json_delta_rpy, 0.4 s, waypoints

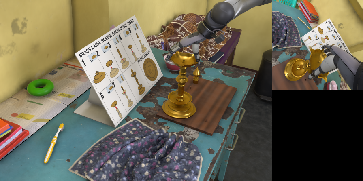R 482 -290 225, -2 3 -100, 95 -31 -3, 81, tips 2 2 105, 18 109 91, -1 104 100, -20 99 96. Base. Camera 750 629 734, -8 -83 -55, -100 9 1

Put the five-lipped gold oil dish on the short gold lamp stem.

{"arm": {"position": {"x": -9.6, "y": -18.4, "z": 23.7}, "rotation": {"roll": -0.2, "pitch": -0.2, "yaw": -0.2}, "thumb": {"thumb_x": 1.0, "thumb_y": -10.9, "thumb_z": -3.3}, "index": {"index_x": 0.0, "index_y": 1.5, "index_z": -1.5}, "middle": {"middle_x": 1.0, "middle_y": 6.9, "middle_z": -6.8}, "ring": {"ring_x": 1.9, "ring_y": 7.8, "ring_z": -5.1}}, "base": {"forward": 0.0, "left": -0.1, "turn_left": 0.0}}
